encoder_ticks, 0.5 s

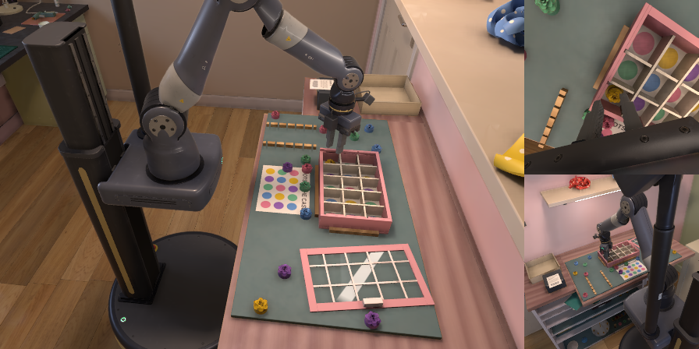R joints -11 37 87 0 56 -34, 510 88 85, 0 0 -100, 70 -71 0, 27. Torso joints 500. Base. Camera 391 -794 734, -8 75 -66, 99 10 0
1922,2474,3035,2047,2684,1665,27,500,0,0,2048

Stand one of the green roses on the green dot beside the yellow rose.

1823,2568,2850,2048,2776,1763,27,500,0,0,2048
